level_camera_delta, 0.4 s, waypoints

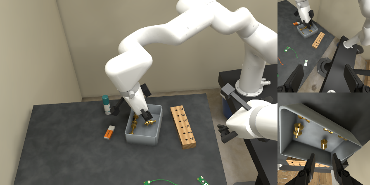R -46 994 882, 31 95 10, -31 0 95, 41. L 212 739 617, -22 70 68, 78 -29 55, 89. Camera 1085, -5 71 70, 100 7 0

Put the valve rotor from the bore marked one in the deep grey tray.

R523435514489499525530 L500500500
